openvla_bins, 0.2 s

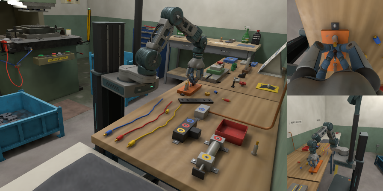R 343 -102 1407, -6 92 39, 18 39 -90, 9, tips 0 -14 157, 14 0 156, 0 14 157, -14 0 156. Base. Camera 492, 5 -92 -39

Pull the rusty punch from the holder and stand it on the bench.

129 119 124 128 128 128 0 128 128 128 128 128 128 128 128 128 128 128 128 128 128 128
